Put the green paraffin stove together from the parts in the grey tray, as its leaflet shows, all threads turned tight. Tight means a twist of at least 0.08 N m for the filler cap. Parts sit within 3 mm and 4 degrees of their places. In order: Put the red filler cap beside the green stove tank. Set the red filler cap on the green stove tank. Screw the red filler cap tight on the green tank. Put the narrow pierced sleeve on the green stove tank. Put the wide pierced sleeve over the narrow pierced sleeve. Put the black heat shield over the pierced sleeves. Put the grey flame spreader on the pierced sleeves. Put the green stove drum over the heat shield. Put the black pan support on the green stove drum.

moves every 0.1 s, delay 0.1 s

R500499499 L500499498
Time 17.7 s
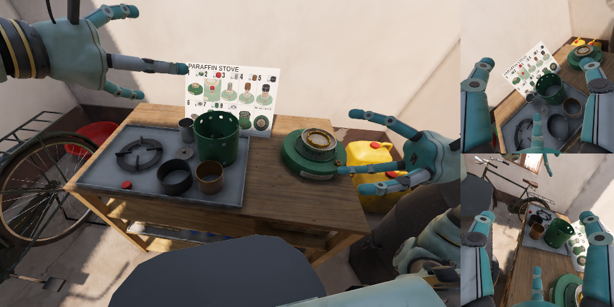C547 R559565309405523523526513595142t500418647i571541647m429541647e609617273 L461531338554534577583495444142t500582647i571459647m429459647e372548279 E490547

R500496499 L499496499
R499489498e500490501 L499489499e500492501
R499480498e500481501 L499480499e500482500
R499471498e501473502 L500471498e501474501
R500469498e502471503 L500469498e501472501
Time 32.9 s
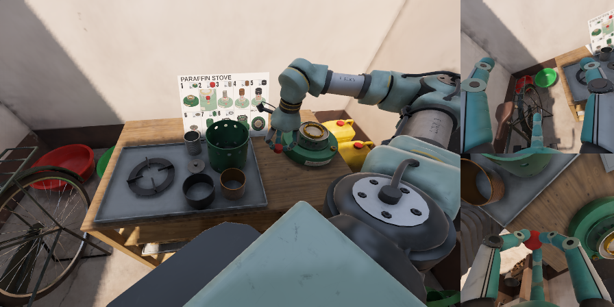C549 R546614363499600500591501541023t500478646i510506646m478513646e608551328 L368531271477535591596495526142t500582647i571459647m429459647e372549160 E462549

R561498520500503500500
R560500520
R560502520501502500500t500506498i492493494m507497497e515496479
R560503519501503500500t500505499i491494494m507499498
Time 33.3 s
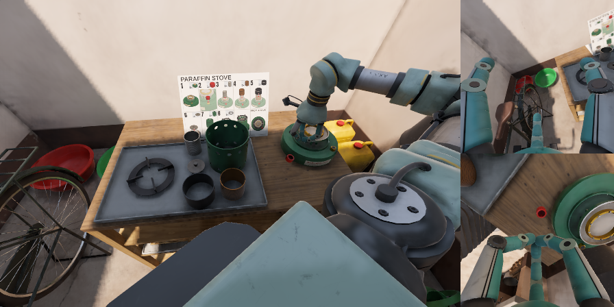C549 R568614371499600500592501538001t500489642i502502642m490503641e615548318 L368531271477535591596495526142t500582647i571459647m429459647e372549160 E462549

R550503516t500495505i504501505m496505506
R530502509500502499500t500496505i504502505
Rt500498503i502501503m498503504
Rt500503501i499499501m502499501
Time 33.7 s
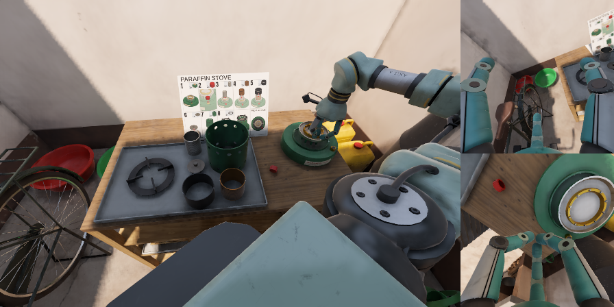C549 R581615376499600500593501536009t500485647i506503646m487507646e617547315 L368531271477535591596495526142t500582647i571459647m429459647e371549160 E462549

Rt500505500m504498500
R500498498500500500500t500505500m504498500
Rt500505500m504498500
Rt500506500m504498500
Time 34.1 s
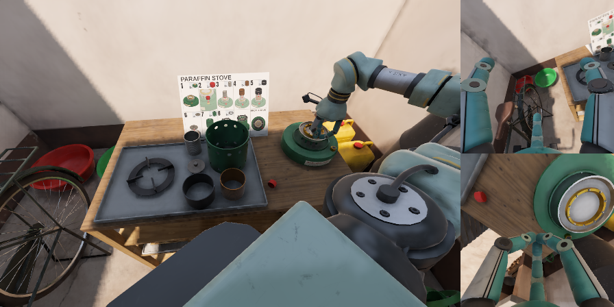C549 R582615375499600500593501536002t500490647i505503647m490505647e617547315 L368531271477535591596495526142t500582647i571459647m429459647e372549160 E462549

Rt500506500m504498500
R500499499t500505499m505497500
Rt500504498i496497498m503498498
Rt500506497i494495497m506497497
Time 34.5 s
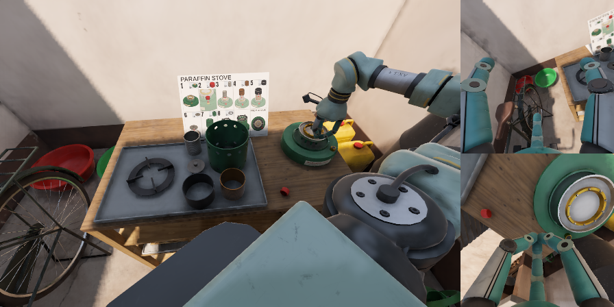C549 R582615375499600500593501535000t500493648i506504648m492504648e617547315 L368531271477535591596495526142t500582647i571459647m429459647e372549160 E462549

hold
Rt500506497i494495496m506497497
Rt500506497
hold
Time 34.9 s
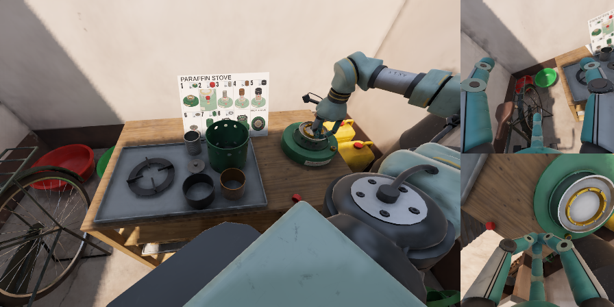C549 R582615375499600500593501535000t500493648i505504648m492504647e617547315 L368531271477535591596495526142t500582647i571459647m429459647e372549160 E462549

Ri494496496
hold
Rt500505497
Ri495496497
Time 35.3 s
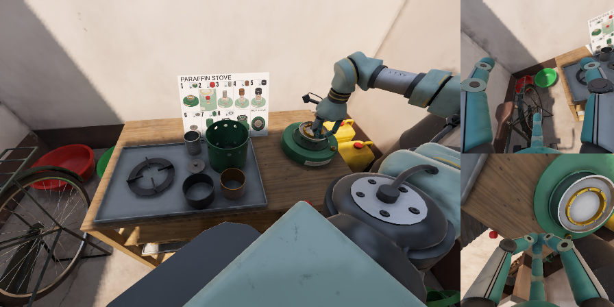C549 R582615375499600500593501535000t500493647i505505647m492504647e617547315 L368531271477535591596495526142t500582647i571459647m429459647e372549160 E462549

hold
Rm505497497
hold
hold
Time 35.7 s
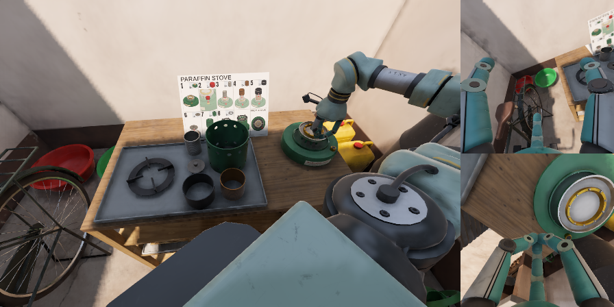C549 R582615375499600500593501535000t500493647i505504647m492504647e617547315 L368531271477535591596495526142t500582647i571459647m429459647e372549160 E462549

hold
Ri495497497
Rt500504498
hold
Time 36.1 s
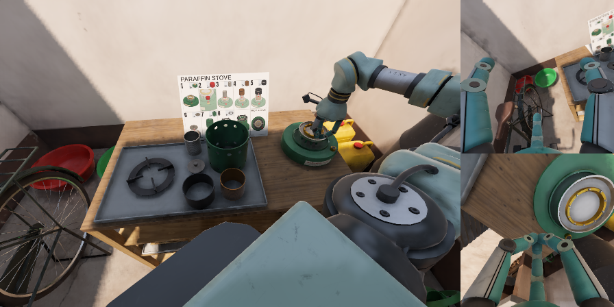C549 R582615375499600500593501535000t500493647i505505647m492504647e617547315 L368531271477535591596495526142t500582647i571459647m429459647e372549160 E462549

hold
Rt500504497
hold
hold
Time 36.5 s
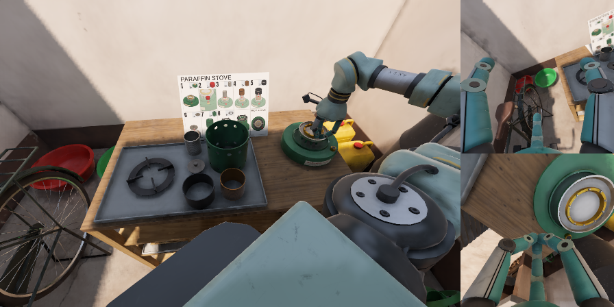C549 R582615375499600500593501535000t500493647i505504647m492504647e617547315 L368531271477535591596495526142t500582647i571459647m429459647e372549160 E462549

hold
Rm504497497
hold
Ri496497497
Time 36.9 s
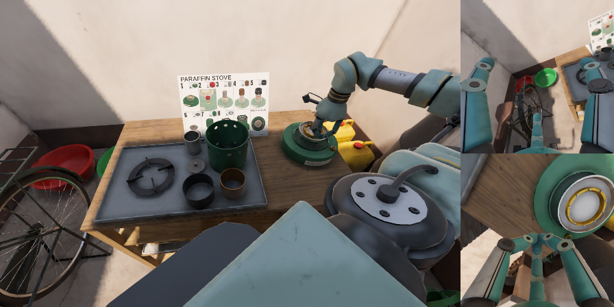C549 R582615375499600500593501535000t500493647i505504647m492504647e617547315 L368531271477535591596495526142t500582647i571459647m429459647e372549160 E462549

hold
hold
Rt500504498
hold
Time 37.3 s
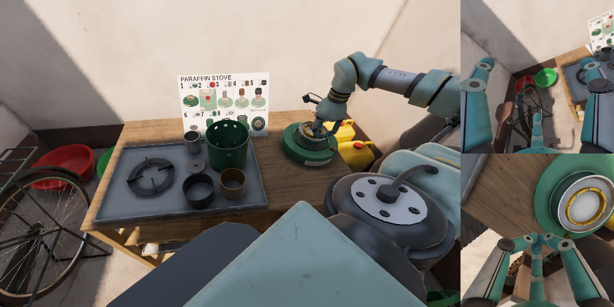C549 R582615375499600500593501535000t500493647i505504647m492504647e617547315 L368531271477535591596495526142t500582647i571459647m429459647e372549160 E462549

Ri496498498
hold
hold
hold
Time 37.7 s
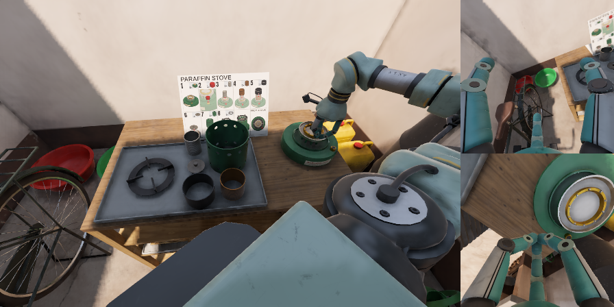C549 R582615375499600500593501535000t500493647i505505647m492504647e617547315 L368531271477535591596495526142t500582647i571459647m429459647e372549160 E462549

B499500501
B495502509
B486504524
B475507541
B466509555
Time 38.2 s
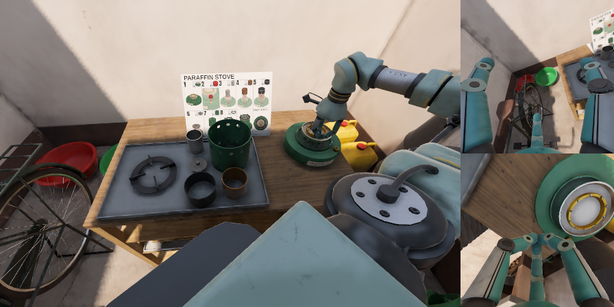C549 R582616374499600499593501536000t500493647i505505647m492504647e617547312 L369531270477535591596495526142t500582647i571459647m429459647e374549153 E462549

B461511565
B458512570
B458512570
B461510564
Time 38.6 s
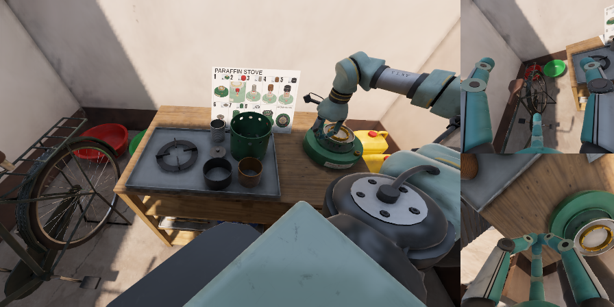C549 R582615376499600500594501535000t500493647i505505647m492504647e617547316 L368530270477534591596495526142t500582647i571459647m429459647e372549161 E462549

B468508554
B476506540
B487504523
hold
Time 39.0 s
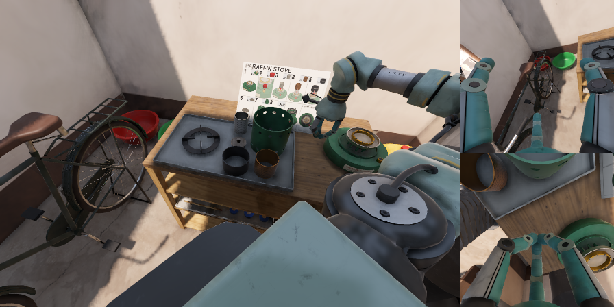C549 R581615376499600500593501535000t500493647i505505647m492504647e616547317 L368531271477534591596495526142t500582647i571459647m429459647e371549161 E462549

hold
hold
hold
hold
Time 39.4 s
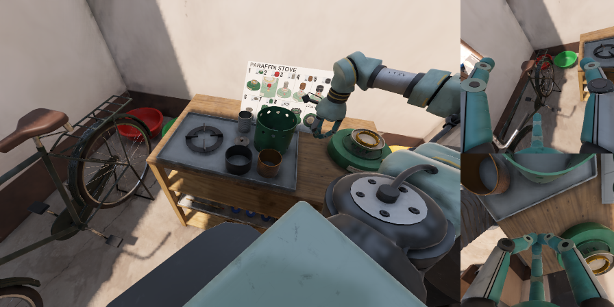C549 R581616375499600500593501535000t500493647i505505647m492504647e617547314 L368531271477535591596495526142t500582647i571459647m429459647e372549159 E462549

hold
hold
hold
hold
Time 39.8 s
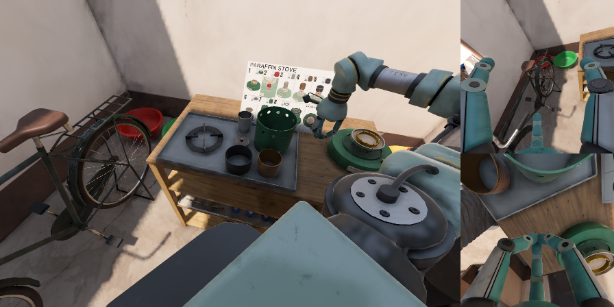C549 R582615375499600500593501535000t500493647i505505647m492504647e617547315 L368530271477534591596495526142t500582647i571459647m429459647e371549160 E462549

R488494496500499500500t500503498m504498498
R475488490501497499500t500496499i503502499m498501499
R462482484501496499500t500482501i516509501m486508501 L501498497
R454480480501495499500t500474500i524514500m479512500
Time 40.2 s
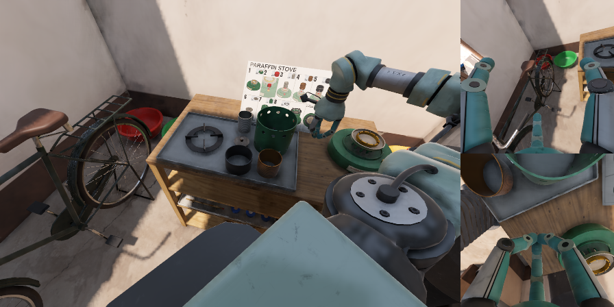C549 R574612373500600501592500538008t500487646i509507646m489505646e616547316 L368531271477535591596495526142t500582647i571459647m429459647e372549159 E462549

R447481478501495499500t500478500m481511500
R442484476501494499500
R440490475500494499500i505502500
R440496474500494499500t500499500
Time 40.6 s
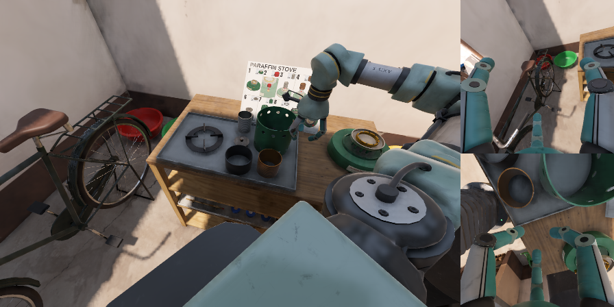C549 R557607366501600502590498544051t500466646i528518647m471515646e611549324 L368530271477535591596495526142t500582647i571459647m429459647e372549160 E462549

R441504472500494499500t500501500m500501500
R442510471501494499500
R444516470501494499500
R445520470501494499500t500501500i500499499e454517537
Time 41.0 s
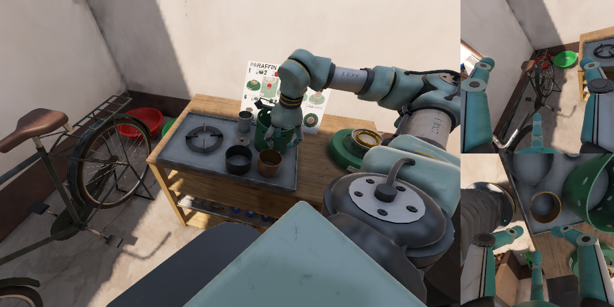C549 R535609356503600503586496550052t500466646i529518647m471517646e599554336 L368531271477535591596495526142t500582647i571459647m429459647e372549160 E462549

R447526470500494499500i500499499
R449529471500494499500i500499500
R452534471500495499500
R454536471500495499500
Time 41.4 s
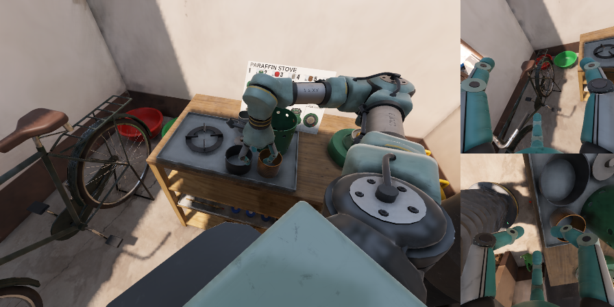C549 R516619346505600504582494557051t500467646i529517646m471517646e581562348 L368530270477535591596495527142t500582647i571459647m429459647e372549160 E462549

R456539471501495499500
R458542472501494499500
R461545473501494499500
R464547474500494499500
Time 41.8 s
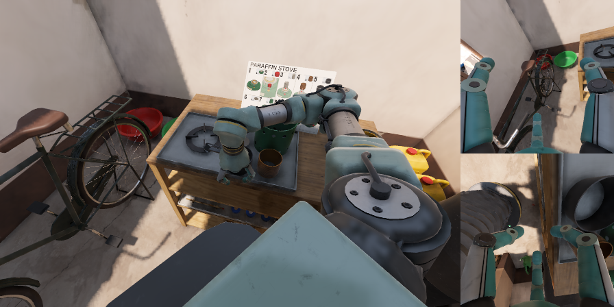C549 R500634335507600505578492562051t500467646i529517647m471517646e561574353 L369530270477535591596495526142t500582647i571459647m429459647e372549159 E462549

R467549474500495499500
R470552475501495499500
R474554476501494499500e459530492
R478556477501494499500e460523492
